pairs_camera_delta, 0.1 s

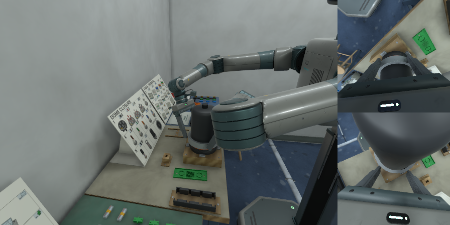R 124 102 956, 32 94 11, -73 32 -61, 96. L 227 145 855, -24 72 65, -73 31 -61, 95. Base. Camera 601, -4 -91 -41

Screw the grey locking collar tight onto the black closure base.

R: position x=+8 y=+5 z=-7 rotation rx=-1.5 ry=-0.1 rz=-0.9 grip=-2 | L: position x=-6 y=-5 z=+5 rotation rx=+1.6 ry=-0.5 rz=+1.0 grip=-2 | base forward=+0 left=+0 turn_left=+0.0
